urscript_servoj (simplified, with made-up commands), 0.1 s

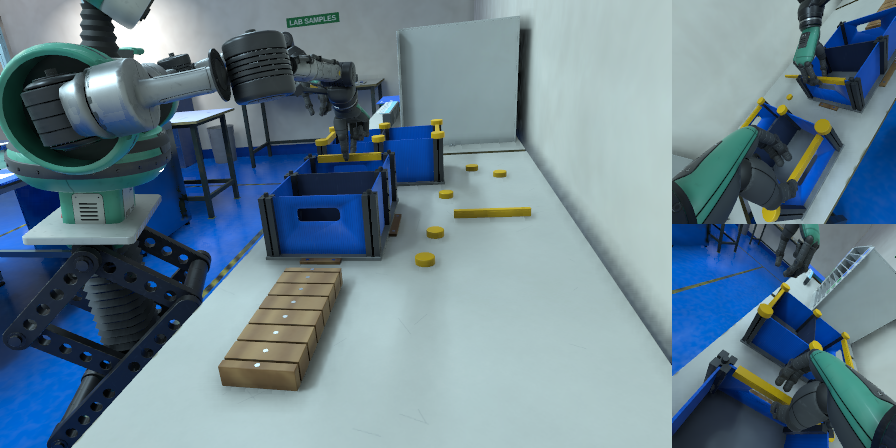R joints 106 11 -100 77 102 -46 -3, 532 142 934, -2 2 -100, 39 92 1, 21, tips 15 28 125, 24 65 126, 7 64 125, -10 40 61, -22 40 56. L joints 137 83 -120 88 119 -70 -44, 501 431 1008, 0 -1 -100, -70 71 0, 26, tips 15 -26 124, 23 -67 126, 6 -67 125, -10 -40 66, -21 -39 59. Torso joints 217. Base. Camera 344 -993 1184, 11 93 -35, 98 -16 -10
right: servoj([1.8525, 0.1903, -1.7489, 1.3501, 1.7768, -0.7950, -0.0489])
right: rq_move(198)
right: set_thumb([0.015, 0.028, 0.125])
right: set_index([0.024, 0.065, 0.126])
right: set_middle([0.007, 0.064, 0.125])
right: set_ring([-0.010, 0.040, 0.061])
right: set_little([-0.022, 0.040, 0.056])
left: servoj([2.3856, 1.4521, -2.0932, 1.5296, 2.0842, -1.2253, -0.7755])
left: rq_move(187)
left: set_thumb([0.015, -0.026, 0.124])
left: set_index([0.023, -0.067, 0.126])
left: set_middle([0.006, -0.067, 0.125])
left: set_ring([-0.010, -0.040, 0.066])
left: set_little([-0.021, -0.039, 0.059])
set_torso([0.217])
set_base([0.000, 0.000, 0.0000])

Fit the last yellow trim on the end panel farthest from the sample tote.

right: servoj([1.9107, 0.1914, -1.7293, 1.3477, 1.8259, -0.8383, -0.0529])
right: rq_move(197)
right: set_index([0.024, 0.066, 0.126])
right: set_ring([-0.010, 0.040, 0.063])
right: set_little([-0.021, 0.040, 0.058])
left: servoj([2.3878, 1.4524, -2.0918, 1.5299, 2.0836, -1.2276, -0.7742])
left: rq_move(186)
left: set_thumb([0.015, -0.027, 0.124])
left: set_ring([-0.010, -0.040, 0.067])
left: set_little([-0.021, -0.038, 0.060])
set_base([0.000, 0.000, 0.0001])
